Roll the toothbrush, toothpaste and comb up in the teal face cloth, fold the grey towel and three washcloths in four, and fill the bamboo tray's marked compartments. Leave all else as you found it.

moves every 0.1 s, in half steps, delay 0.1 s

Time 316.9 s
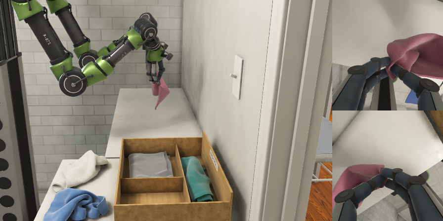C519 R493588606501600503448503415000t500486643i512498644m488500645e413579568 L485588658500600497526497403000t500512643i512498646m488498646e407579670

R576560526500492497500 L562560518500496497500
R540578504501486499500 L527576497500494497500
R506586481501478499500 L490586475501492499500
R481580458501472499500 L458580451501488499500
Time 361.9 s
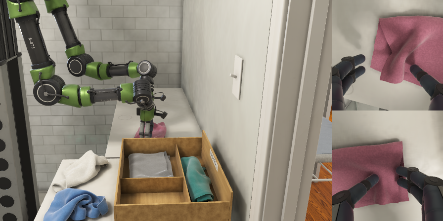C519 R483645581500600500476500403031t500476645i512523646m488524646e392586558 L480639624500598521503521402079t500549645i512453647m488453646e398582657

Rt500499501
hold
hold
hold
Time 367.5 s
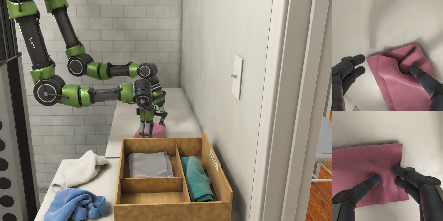C519 R483644581500600500476500403022t500479645i512518646m488519646e392586558 L485641629482598511583521447080t500549645i512453647m488452646e397582658

L465502514
L464500516
L463500517
L465500517
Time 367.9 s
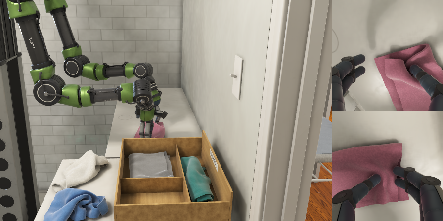C519 R483644581500600500476500403022t500479645i512518646m488519646e392586558 L479641631482598511582521447080t500549645i512453647m488452646e392584660

L465500517
L465500517
L465498517
L465498517
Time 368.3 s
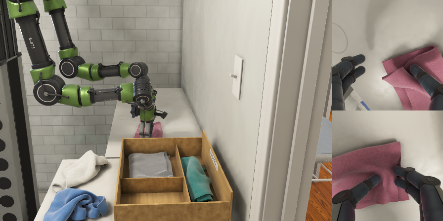C519 R483644581500600500476500403022t500479645i512518646m488519646e392586558 L473641634482598511582521447080t500549645i512453647m488452646e386585661

L470498516
L472500513
L478500510
L485500508
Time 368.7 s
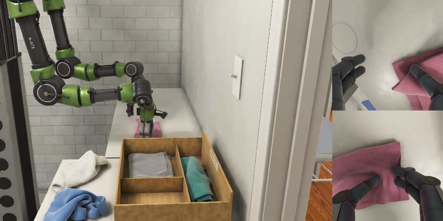C519 R483644581500600500476500403022t500479645i512518646m488519646e392586558 L468641637482598511582521447080t500549645i512453647m488452646e380586663

hold
hold
hold
hold
L497486503498506496500t500496500i500504500m500505500
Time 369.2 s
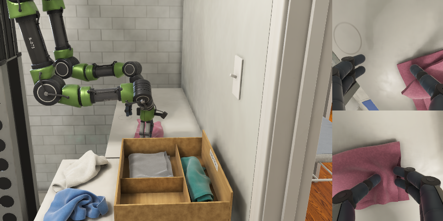C519 R483644581500600500476500403022t500479645i512518646m488519646e392586558 L467641638482598511582521447080t500549645i512453647m488452646e379587664

L497472506497510494500t500488500i500512500m500513500
L498460509497516492500t500488500i500512500
L499454507494520492500t500488500i500512500m500512500
L502456504492524490500t500488500i500512500m500512500
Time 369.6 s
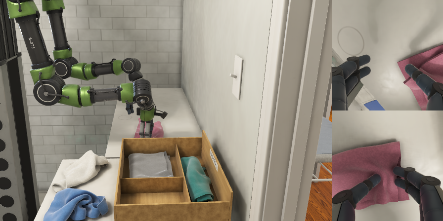C519 R483644581500600500476500403022t500479645i512518646m488519646e392586558 L467637639486598511579517441058t500539645i512463647m488463646e377587664

L503460500492528490500t500488500i500512500m500512500
L507466490491532489500t500496499i500503499m500503500
L510468480490536491500t500486496i500511497m500510498
L513472468487540491500t500498500i500502500m500501500
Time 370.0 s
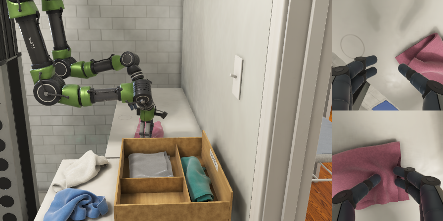C519 R483644581500600500476500403022t500479645i512518646m488519646e392586558 L468630638494600507569510428037t500528645i512473646m488474646e376587665

L514476461487542491500t500488497i500510498m500510498
L513482455485544489500t500503502i500499501m500500501
L512488454484544491500t500495499i500504499m500505499
L510494453483542492500t500505502i500497501m500497501
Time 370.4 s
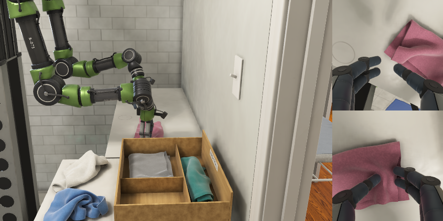C519 R483644581500600500476500403022t500479645i512518646m488519646e392586558 L470626631501600500549500413024t500520644i512480645m488480646e378587664

L509500454484540494500m500497501
L508508453483538495500i500497501
L508514453483538495500
L506516454484534497500
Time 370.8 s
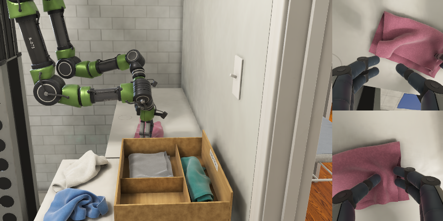C519 R483644581500600500476500403022t500479645i512518646m488519646e392586558 L472627623503599490527490404029t500523645i512478646m488477646e382586664

R497502500 L504520457486532498500
L502520462487528499500
L503518464487522499500
L502512477492514500500
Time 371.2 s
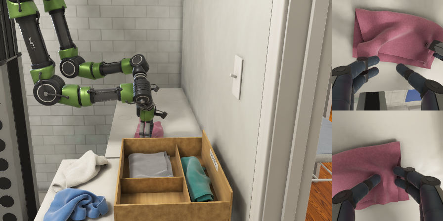C519 R483645581500600500476500403022t500479645i512518646m488519646e392586558 L473630615502598482508482402030t500524645i512477646m488477647e386585662

L499506489
L498502496499502499500
L497500500
hold
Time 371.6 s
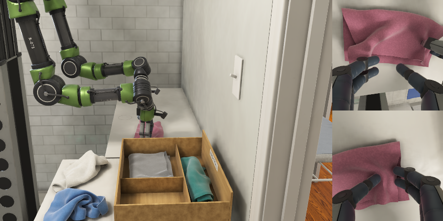C519 R483645581500600500476500403022t500479645i512518646m488519646e392586558 L474632613501598479504479402030t500524645i512477646m488477647e388585662

hold
L499502504
L499508507
L498514511
L496516513501500501500
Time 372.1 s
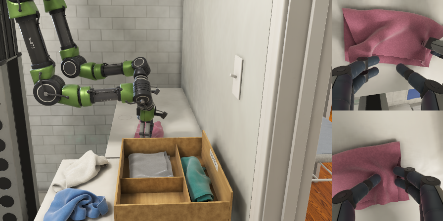C519 R483645581500600500476500403022t500479645i512518646m488519646e392586558 L474632614501598479504479402030t500524645i512477646m488477647e388585662

L497518516
L498520517
L498522520
L498522520
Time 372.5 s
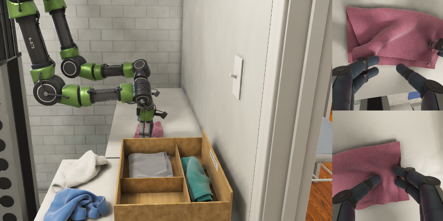C519 R483645581500600500476500403022t500479645i512518646m488519646e392586558 L473635616501598479504479402030t500524645i512477646m488477647e388585662

L498520520
L498520520
L498518520
L498516520
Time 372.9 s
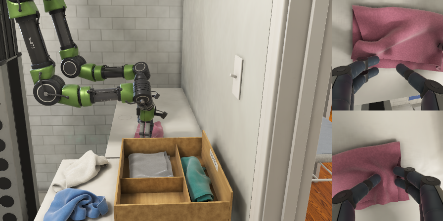C519 R483645581500600500476500403022t500479645i512518646m488519646e392586558 L473639619501598479504479402030t500524645i512477646m488477647e387585663

L499512518
L499510516
L499506510
L497502506
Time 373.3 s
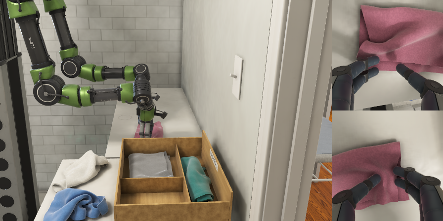C519 R483645581500600500476500403022t500479645i512518646m488519646e392586558 L474642623501598479504479402030t500524645i512477646m488477647e387585664

hold
hold
hold
R499488501500498500500t500498500i500501500m500501500 L496484507503498500500
R497476503t500494501i500507501m500506501 L495468514506496500500
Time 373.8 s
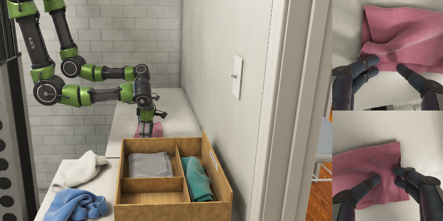C519 R483645581500600500476500403022t500479645i512518646m488519646e392586558 L473642623501598479504479402030t500524645i512477646m488477647e387585664

R499466507501496501500t500489500i500513500m500512500 L493456526506492500500
R498464511501494501500t500489500i500513500m500512500 L490454534507488501500
R500462521500492500500t500492500 L488454549507484501500
R502466531500492500500i500505500 L489454560507480501500
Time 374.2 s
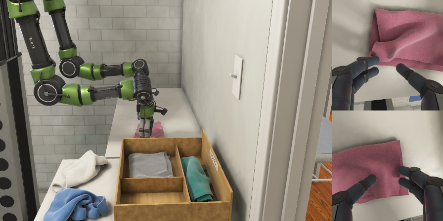C519 R483640582500600501478500402042t500470645i512528647m488529646e393586558 L473636627502598483508483402030t500524645i512477646m488477647e384586665

R502468542500492500500m500502500 L486456571507476501500
R504474549500490500500 L488458578507474501500
R501482552500490500500 L488464581509474502500
R501490550500490500500 L490468583509474502500
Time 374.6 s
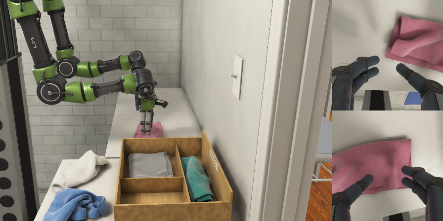C519 R483635588500600500483500401049t500466646i512533647m488533646e395585559 L471629638503599487521486403030t500524645i512477646m488477647e380586666

R499496548500490500500 L491470581509474502500
R499502545500492500500 L494474578509474502500
R499508543500492500500 L492478574509476502500
R500512538500494500500 L493482570509480502500
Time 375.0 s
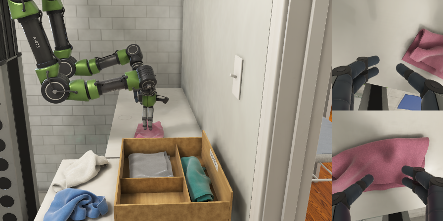C519 R484634597500600500489500401050t500466646i512533647m488533646e397585561 L470624653503600492536491407030t500524645i512477646m488477647e377587667

R499516534500494500500 L493486561507482504500
R499514528 L497488551506484503500
R497512519501496499500 L497492533
hold
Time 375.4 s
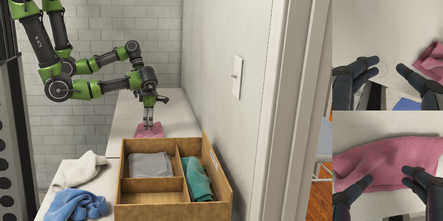C519 R484637604500600499493499400050t500466646i512533647m488533646e399584563 L469621665502600496547496412030t500524645i512477646m488477647e376587668

hold
L497498500
R499498499
hold
hold
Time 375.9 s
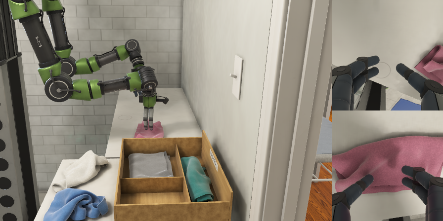C519 R484637604500600500494500400050t500466646i512533647m488533646e399584563 L468621666502600497548496413030t500524645i512477646m488477647e376587668

R499508499
R497518497
R496528496499498501500
R496528496
R497520497500498500500
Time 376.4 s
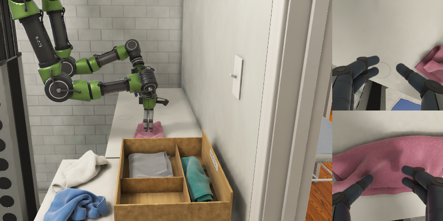C519 R483640604500600500494500400050t500466646i512533647m488533646e399584563 L468621666502600497548496413030t500524645i512477646m488477647e376587668

hold
hold
hold
hold
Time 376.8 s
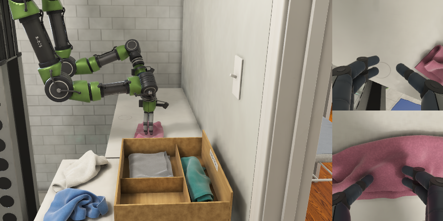C519 R483642604500600500495500400050t500466646i512533647m488533646e399584563 L468621666502600497548496413030t500524645i512477646m488477647e376587668

R497500500
R497502500
R497504500
R499506499
R499506499
R499506499
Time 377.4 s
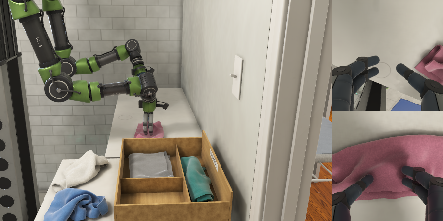C519 R483643604500600500495500400050t500466646i512533647m488533646e399584563 L468621666502600497548496413030t500524645i512477646m488477647e376587668

R499506499
R499506499
R499506499
R499506499
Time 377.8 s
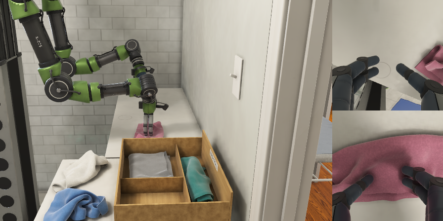C519 R483644604500600500495500400050t500466646i512533647m488533646e399584563 L468621666502600497548496413030t500524645i512477646m488477647e376587668

R497508500
R499498499
hold
hold
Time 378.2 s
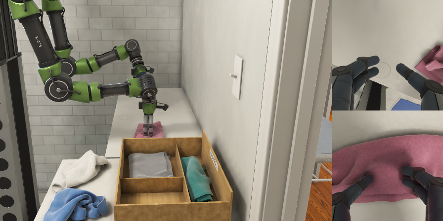C519 R483645604500600500495500400050t500466645i512533647m488533646e399584563 L468621666502600497548496413030t500524645i512477646m488477647e376587668

Rm500500501
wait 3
R497502500m500501500
R499504501
hold
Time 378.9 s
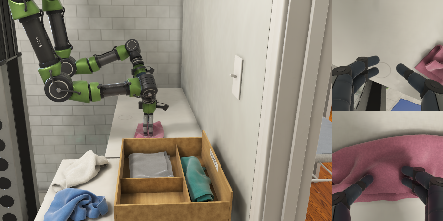C519 R483644604500600500495500400050t500466646i512533647m488533647e399584563 L468621666502600497548496413030t500524645i512477646m488477647e376587668

R499504499
R499504499
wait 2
R499504499t500505500i500495500m500495500
hold
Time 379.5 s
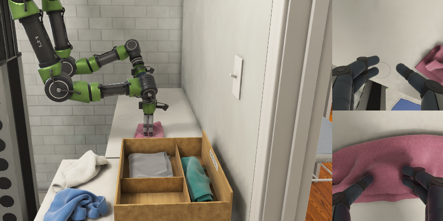C519 R483645604500600500495500400050t500466645i512533647m488533647e399584563 L468621666502600497548496413030t500524645i512477646m488477647e376587668

R499506499t500505500i500495500m500495500
Rt500505500i500495500m500495500
Rt500505500i500495500m500494500
R497504500t500505500i500495500
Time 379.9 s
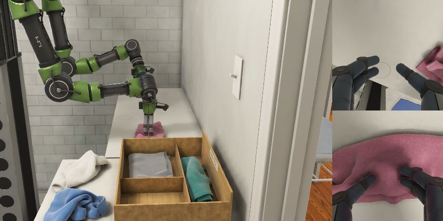C519 R483645604500600500495500400040t500471646i512529647m488529647e399584563 L468621666502600497548496413030t500524645i512477646m488477647e376587668

Rt500505500i500495500m500495500
R497506500t500505500i500495500m500495500
Rt500505500i500495500m500495500
Rt500505500i500495500m500495500
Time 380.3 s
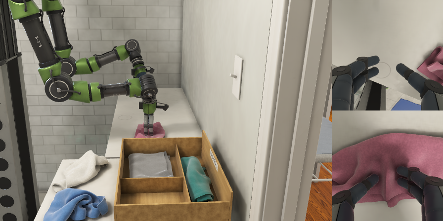C519 R483645604500600500495500400030t500476646i512524646m488524647e399584563 L468621666502600497548496413030t500524645i512477646m488477647e376587668

Rt500505500i500495500m500495500
R496504499t500505500i500495500m500495500
Rt500505500i500495500m500495500
R496506499t500505500i500495500m500495500
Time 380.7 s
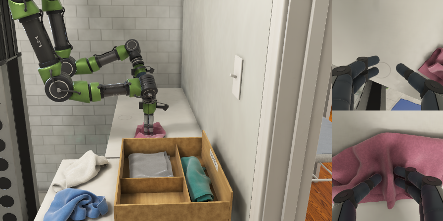C519 R483645604500600500495500400020t500481646i512519646m488519647e399584563 L468621666502600497548496413030t500524645i512477646m488477647e376587668

Rt500505500i500495500m500495500
Rt500506500i500495500m500495500
Rt500506500i500495500m500495500
Rt500506499i500495500m500495500
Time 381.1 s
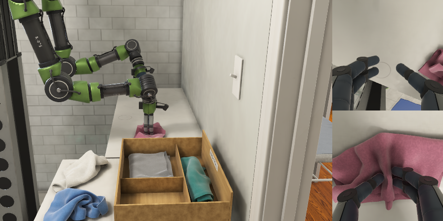C519 R483645604500600500495500400012t500486646i512515647m488514647e399584563 L468621666502600497548496413030t500524645i512477646m488477647e376587668

Rt500501499i500495500m500494500
Ri500494500m500494500
Ri500494499m500498499
R497504500i500494499
Rt500503499i500498499m500497499
R497506500t500515493i500489495m500487495
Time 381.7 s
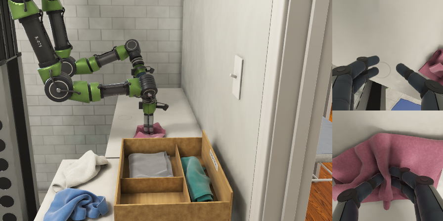C519 R483645604500600500495500400009t500485646i512510647m488512647e399584563 L468621666502600497548496413030t500524645i512477646m488477647e376587668

Rt500526486i500480490m500478490
Rt500531481i500475487m500474487
hold
hold
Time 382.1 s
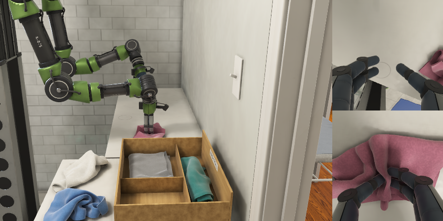C519 R483645604500600500495500400002t500488644i512507645m488508646e399584563 L468621666502600497548496413030t500524645i512477646m488477647e376587668

Rt500529483
hold
R497506500
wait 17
R496482499
R496460499
R496432499501502501500m500477488
R497414497
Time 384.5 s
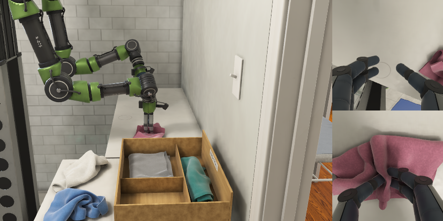C519 R483643604500600500495500400002t500488644i512507645m488508646e399584563 L469621666502600497548496413030t500524645i512477646m488477647e376587668

R494402495500504500500
R494396492500506500500
R492398488500510500500
R492402482500512500500
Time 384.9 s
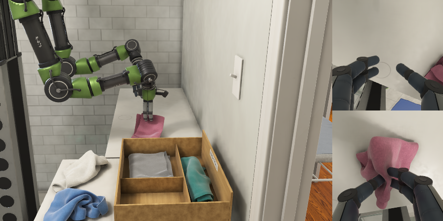C519 R483627603500600500493500400002t500488644i512507645m488508646e399584563 L468621666502600497548496413030t500524645i512477646m488477647e376587668

R491414481500512500500
R491428481500510500500
R492454488
R495476493
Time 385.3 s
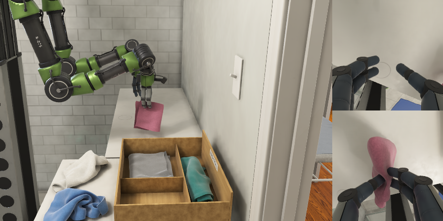C519 R482612600500600500486501401002t500489644i512507645m488508646e400584562 L469621666502600497548496413030t500524645i512477646m488477647e376587668

hold
hold
hold
hold
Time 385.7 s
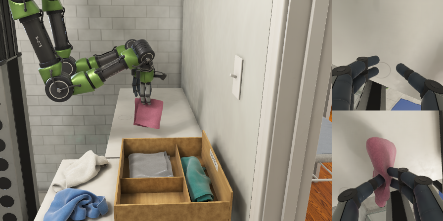C519 R481609599500600500485500401002t500489644i512507645m488508646e400584562 L469621666502600497548496413030t500524645i512477646m488477647e376587668

hold
hold
hold
hold
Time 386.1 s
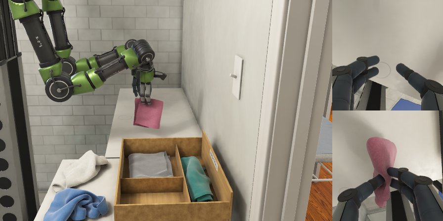C519 R481609599500600500485500401002t500489644i512507645m488508646e400584562 L469621666502600497548496413030t500524645i512477646m488477647e376587668

hold
hold
hold
hold
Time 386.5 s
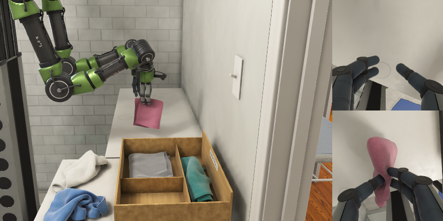C519 R481609599500600500485500401002t500489644i512507645m488508646e400584562 L469621666502600497548496413030t500524645i512477646m488477647e376587668

hold
hold
hold
hold
